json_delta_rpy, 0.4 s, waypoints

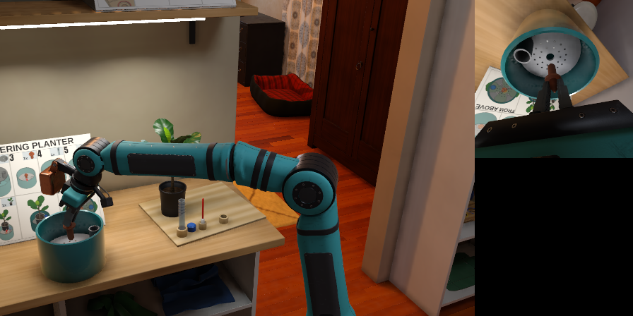R 742 332 1004, 37 18 -91, -43 90 0, 15. Camera -365 990 1779, 57 -71 -42, -77 -64 4

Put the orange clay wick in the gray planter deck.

{"arm": {"position": {"x": 0.1, "y": 0.6, "z": -22.6}, "grip": 0.04}}
